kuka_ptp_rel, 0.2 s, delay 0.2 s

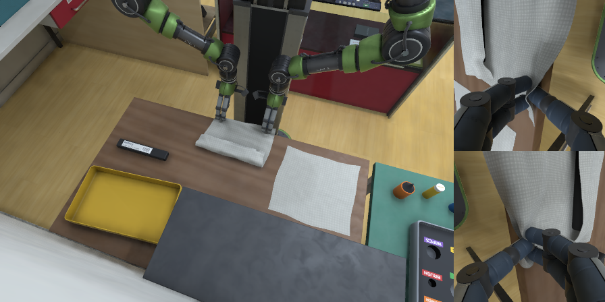R joints -95 -31 93 0 -62 97, 161 -106 23, 64 -3 -77, 76 -3 64, 0, tips 0 -5 146, 12 4 147, -12 4 148. L joints -91 -29 92 0 -63 88, 168 80 24, 64 -3 -76, -76 4 -65, 0, tips 0 7 147, 12 -6 148, -12 -5 148. Torso joints 833. Base. Camera 763 120 902, -45 -16 -88, -29 96 -2

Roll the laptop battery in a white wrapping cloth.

L: SET_thumb({thumb_x 0.0, thumb_y -1.9, thumb_z -0.9})
L: SET_index({index_x 0.0, index_y 1.7, index_z -0.5})
L: SET_middle({middle_x 0.0, middle_y 2.0, middle_z -1.1})
